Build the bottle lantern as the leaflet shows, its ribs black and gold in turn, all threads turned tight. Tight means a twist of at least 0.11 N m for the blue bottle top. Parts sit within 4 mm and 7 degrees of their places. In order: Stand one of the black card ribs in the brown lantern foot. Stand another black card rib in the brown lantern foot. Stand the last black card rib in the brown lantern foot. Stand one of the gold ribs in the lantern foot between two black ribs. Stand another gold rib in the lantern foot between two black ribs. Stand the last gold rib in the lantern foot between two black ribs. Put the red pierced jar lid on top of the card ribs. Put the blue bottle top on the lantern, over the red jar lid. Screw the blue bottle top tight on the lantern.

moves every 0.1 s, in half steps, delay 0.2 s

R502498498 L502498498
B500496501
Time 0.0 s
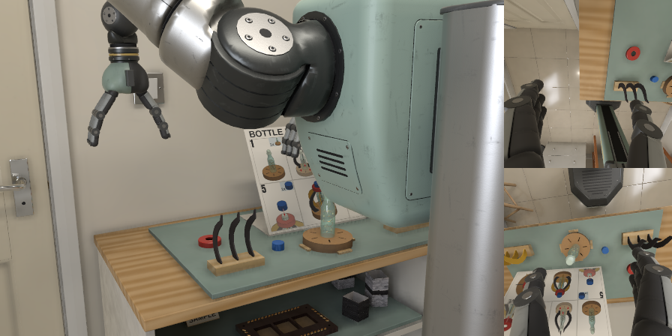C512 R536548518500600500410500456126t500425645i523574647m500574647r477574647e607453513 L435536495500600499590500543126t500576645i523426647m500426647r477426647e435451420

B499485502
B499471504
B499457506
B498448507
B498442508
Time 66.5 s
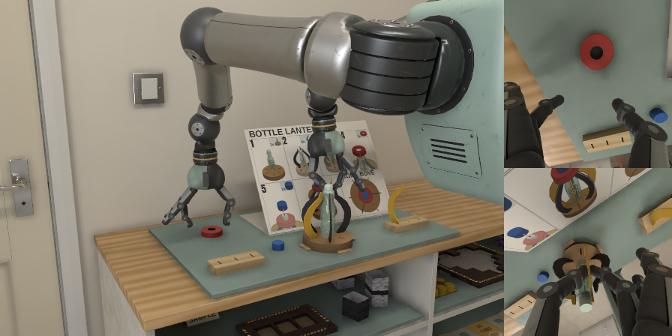C512 R547578543511599499599489498000t500493644i523578645m500507646r477578645e608477536 L470596533500600500600500509074t500547645i523400632m500455647r477398630e481488466

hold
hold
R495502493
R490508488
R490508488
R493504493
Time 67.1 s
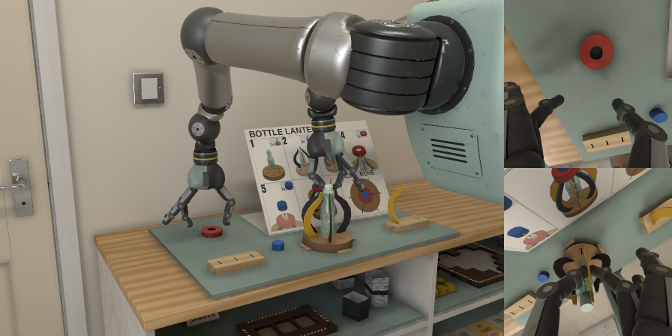C512 R545579542511599499599489498000t500493644i523578645m500507646r477578645e606477536 L470596533500600500600500509074t500547645i523400632m500455647r477398630e481488466

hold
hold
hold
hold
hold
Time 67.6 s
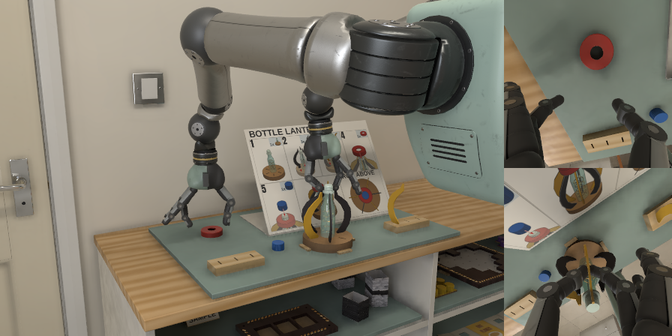C512 R544580541511599499599489498000t500493644i523578645m500507646r477578645e605478535 L470596533500600500600500509074t500547645i523400632m500455647r477398630e481488466

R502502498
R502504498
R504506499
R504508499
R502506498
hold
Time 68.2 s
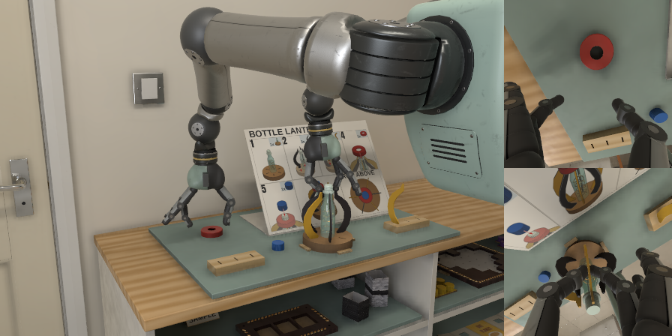C512 R544581541511599499599489498000t500493644i523578645m500507646r477578645e605479535 L470596533500600500600500509074t500547645i523400632m500455647r477398630e481488466

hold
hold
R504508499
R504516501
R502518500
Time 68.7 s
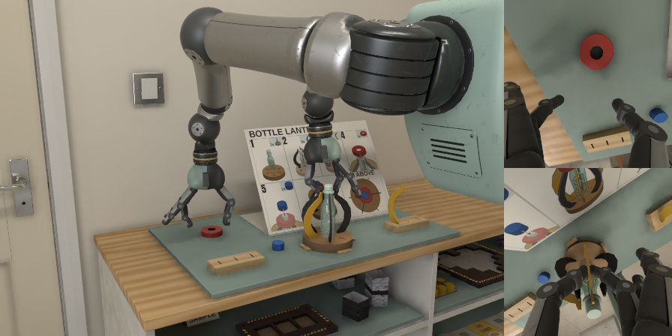C512 R544583541511599499599489498000t500493644i523578645m500507646r477578645e605480535 L470596533500600500600500509074t500547645i523400632m500455647r477398630e481488466

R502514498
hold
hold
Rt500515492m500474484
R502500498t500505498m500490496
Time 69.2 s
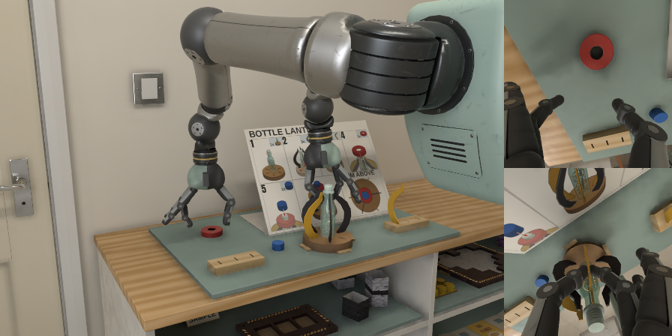C512 R544586541511599499599489498000t500493644i523578645m500507646r477578645e604481536 L470596533500600500600500509074t500547645i523400632m500455647r477398630e481488466

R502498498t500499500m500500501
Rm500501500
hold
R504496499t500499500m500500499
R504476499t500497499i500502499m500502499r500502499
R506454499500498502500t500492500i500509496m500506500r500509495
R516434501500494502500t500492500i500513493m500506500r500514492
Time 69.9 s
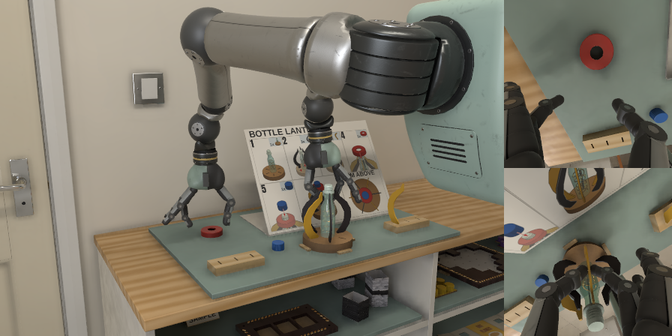C512 R544584541511599499599489498002t500490644i523578645m500510646r477578645e605480536 L470596533500600500600500509074t500547645i523400632m500455647r477398630e481488466

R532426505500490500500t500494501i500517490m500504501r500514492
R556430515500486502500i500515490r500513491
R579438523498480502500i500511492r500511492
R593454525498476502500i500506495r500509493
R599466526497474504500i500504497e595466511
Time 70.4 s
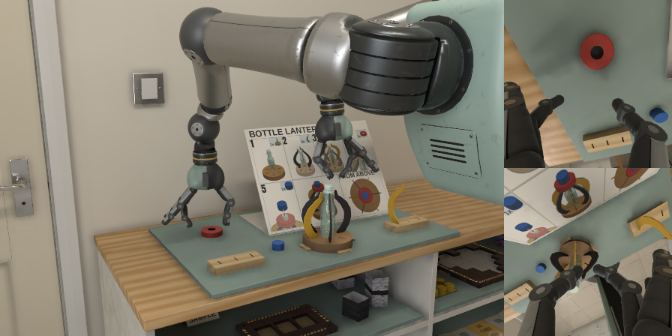C512 R555566545509600500599491510015t500483645i523599633m500516647r477597634e619468538 L470596533500600500600500509074t500547645i523400632m500455647r477398630e481488466

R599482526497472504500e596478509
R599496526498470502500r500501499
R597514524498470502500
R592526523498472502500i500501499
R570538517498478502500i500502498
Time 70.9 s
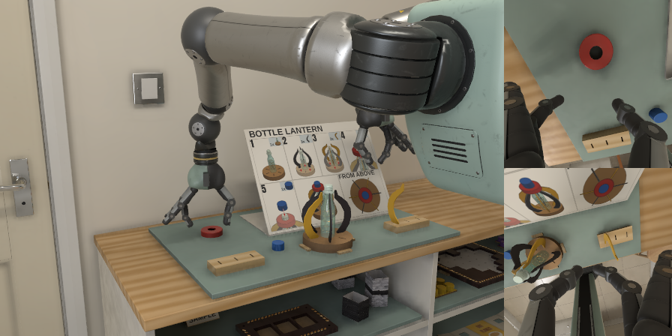C512 R582563552506600500593495537015t500483645i523601631m500516647r477602630e647463541 L470596533500600500600500509074t500547645i523400632m500455647r477398630e481488466

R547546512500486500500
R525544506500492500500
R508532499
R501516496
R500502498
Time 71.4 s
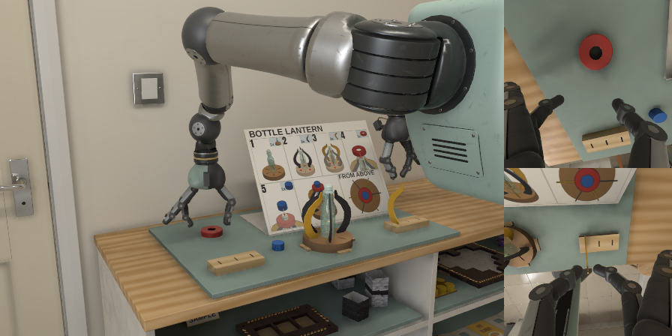C512 R594574555505600499588496548015t500483645i523601631m500516647r477602629e657469543 L470596533500600500600500509074t500547645i523400632m500455647r477398630e481488466

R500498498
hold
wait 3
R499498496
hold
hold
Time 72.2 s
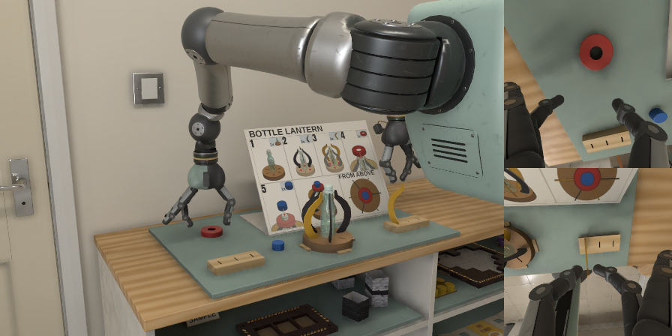C512 R594574555505600499588496548015t500483645i523601631m500516647r477602629e656470543 L470596533500600500600500509074t500547645i523400632m500455647r477398630e481488466

hold
R500516498 L500502522
R500534500500500498500 L500506549
R500544502 L500508565
R500542502e488540514 L499512567
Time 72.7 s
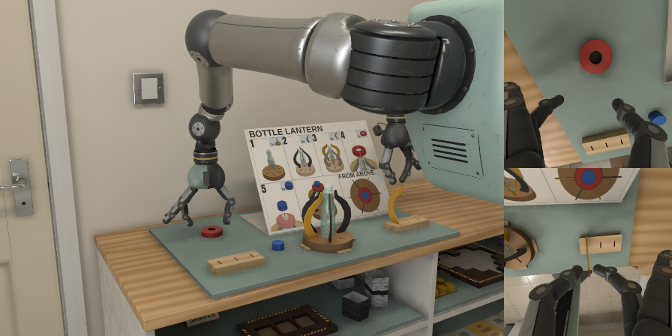C512 R593578555505600499588496548015t500483645i523601631m500516647r477602629e655472544 L470597538500600500600500509074t500547645i523400632m500455647r477398630e485491471

R502530498 L502526553
R503516496 L503538533
R501506496 L502534512e551576522
R499500496 L500526498e537564512
L499516494e519536507
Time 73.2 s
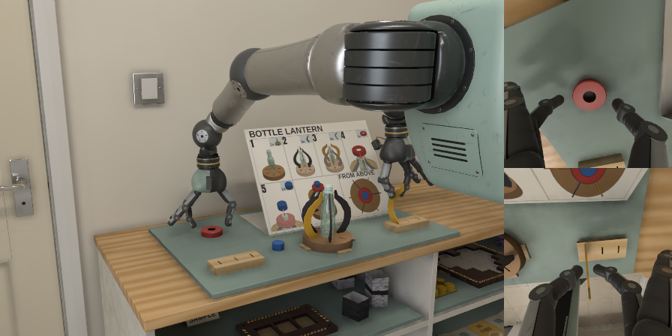C512 R593586556505600499588496548015t500483645i523601631m500516647r477602629e654477546 L470605552500600499600500509074t500547645i523400632m500455647r477398630e503508484

hold
hold
hold
hold
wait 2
L502498490
